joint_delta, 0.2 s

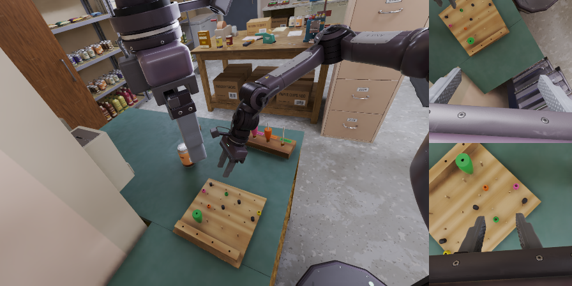R joints 83 49 -100 97 -46 -8 -89, 579 -145 143, 37 34 -87, 67 -74 0, 43. L joints 160 1 -147 82 -52 75 -155, 505 86 513, 0 0 -100, -71 71 0, 110. Torso joints 831. Base. Camera 348 277 677, 38 -66 -64, -91 -37 -17

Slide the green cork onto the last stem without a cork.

R495404493437508485531500 L500501501501500499501500 B500500500
